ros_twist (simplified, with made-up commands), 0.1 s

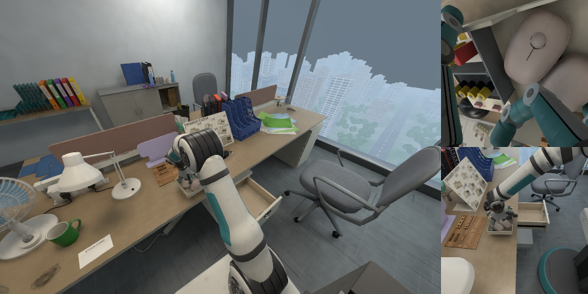R 650 -50 826, 6 -38 -92, 88 45 -13, 158, tips 0 -89 147, -20 7 93, 59 82 142, -49 76 145, -117 -38 125. Base. Camera 18 141 1550, 68 -42 -60, -52 -85 0

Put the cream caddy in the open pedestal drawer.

twist: {linear: {x: -0.016, y: -0.031, z: 0.006}, angular: {x: -0.03, y: 0.00, z: 0.00}}
gripper: {position: 0.155}
thumb: {thumb_x: 0.000, thumb_y: 0.000, thumb_z: 0.000}
index: {index_x: 0.000, index_y: 0.000, index_z: 0.000}
middle: {middle_x: 0.000, middle_y: 0.000, middle_z: 0.000}
ring: {ring_x: 0.000, ring_y: 0.000, ring_z: 0.000}
little: {little_x: 0.000, little_y: 0.000, little_z: 0.000}
cmd_vel: {linear: {x: 0.000, y: 0.000}, angular: {z: 0.00}}
